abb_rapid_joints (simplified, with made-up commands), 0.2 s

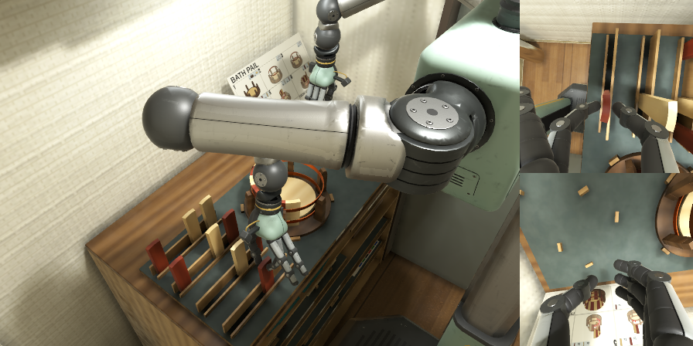R joints 97 39 -117 91 -67 5 53, 562 -260 199, 0 0 -100, 3 100 0, 24, tips 0 -22 145, 23 20 146, 0 20 146, -23 20 146. L joints 96 34 -136 121 -69 -11 -3, 339 287 128, -14 30 -94, 99 7 -12, 16, tips 0 18 145, 23 -102 129, 0 -16 147, -23 -100 132. Torso joints 929. Base. Camera -62 683 951, 51 -52 -68, -74 -67 -5
T_ROB_R: MoveAbsJ [97.2,39.1,-117.0,90.6,-67.2,5.1,52.9], v10, fine, tool0;
T_ROB_R: g_MoveTo 24.0;
T_ROB_R: Set_thumb [0.0,-21.9,144.5];
T_ROB_R: Set_index [23.0,19.8,146.3];
T_ROB_R: Set_middle [0.0,19.8,146.5];
T_ROB_R: Set_ring [-23.0,20.0,146.2];
T_ROB_L: MoveAbsJ [95.9,33.6,-135.8,121.4,-68.9,-10.9,-2.7], v10, fine, tool0;
T_ROB_L: g_MoveTo 16.4;
T_ROB_L: Set_thumb [0.0,18.1,144.9];
T_ROB_L: Set_index [23.0,-102.4,129.3];
T_ROB_L: Set_middle [0.0,-16.0,146.7];
T_ROB_L: Set_ring [-23.0,-99.6,131.9];
Set_torso [928.7];
Set_base [0.0,0.0,0.0];

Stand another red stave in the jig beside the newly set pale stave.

T_ROB_R: MoveAbsJ [97.9,38.8,-118.3,90.7,-66.3,5.6,53.2], v30, fine, tool0;
T_ROB_R: g_MoveTo 24.2;
T_ROB_R: Set_thumb [0.0,-22.1,144.5];
T_ROB_R: Set_index [23.0,19.9,146.2];
T_ROB_R: Set_middle [0.0,20.2,146.4];
T_ROB_R: Set_ring [-23.0,20.1,146.2];
T_ROB_L: MoveAbsJ [94.7,34.3,-134.9,120.9,-69.4,-11.8,-3.2], v30, fine, tool0;
T_ROB_L: g_MoveTo 7.3;
T_ROB_L: Set_thumb [0.0,13.1,144.9];
T_ROB_L: Set_index [23.0,-103.0,129.4];
T_ROB_L: Set_middle [0.0,-11.0,146.7];
T_ROB_L: Set_ring [-23.0,-103.1,128.5];
Set_torso [929.6];
